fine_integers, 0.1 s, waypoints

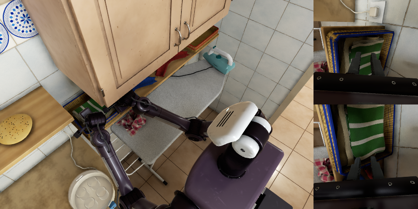R 698 -12 1223, 67 11 -73, 74 0 68, 22. L 707 122 1222, 68 -4 -73, 74 -1 68, 22. Base. Camera 55 301 2140, 40 -42 -81, -74 -68 -2
69795,-1219,122254,17848,18548,8116,2189,70672,12204,122231,17936,17577,6628,2175,0,0,0

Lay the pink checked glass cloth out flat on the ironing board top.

68691,-1166,123381,17081,17861,8917,2189,69567,12243,123456,17267,16867,7469,2175,-2,77,2
